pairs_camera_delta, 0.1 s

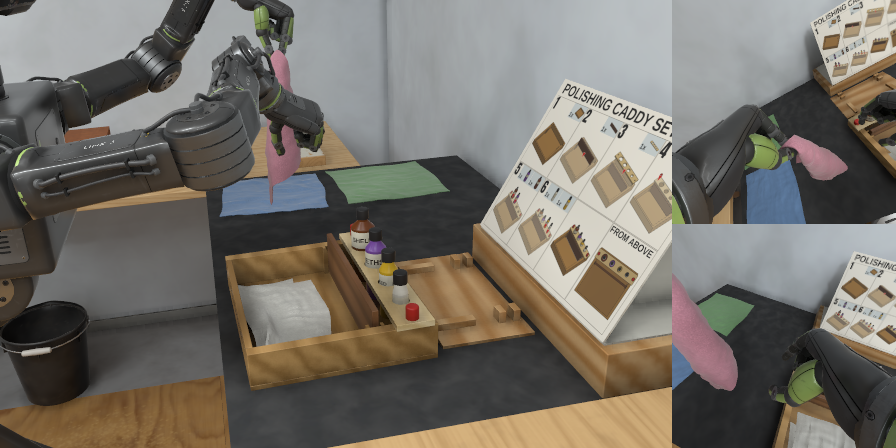R -69 -139 1260, -7 66 75, 97 -13 21, 29, tips 15 16 125, 15 77 126, 6 44 74, -10 40 66, -22 39 60. L -114 -331 1371, 8 98 19, -98 12 -18, 0, tips 15 -38 125, 17 -52 126, 6 -45 63, -10 -43 56, -22 -42 51. Base. Camera 591, -5 -92 -39

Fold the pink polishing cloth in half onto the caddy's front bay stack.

R: position x=+2 y=+3 z=-8 rotation rx=+5.0 ry=-0.8 rz=+1.3 grip=-1 thumb thumb_x=+0 thumb_y=+0 thumb_z=+0 index index_x=+0 index_y=+0 index_z=+0 middle middle_x=+0 middle_y=+0 middle_z=+0 ring ring_x=+0 ring_y=+0 ring_z=+0 little little_x=+0 little_y=+0 little_z=+0 | L: position x=+0 y=+0 z=+0 thumb thumb_x=+1 thumb_y=-15 thumb_z=-5 index index_x=+2 index_y=+13 index_z=-5 middle middle_x=+0 middle_y=+0 middle_z=+0 ring ring_x=+0 ring_y=+0 ring_z=+0 little little_x=+1 little_y=+0 little_z=+1 | base forward=+0 left=+0 turn_left=+0.0
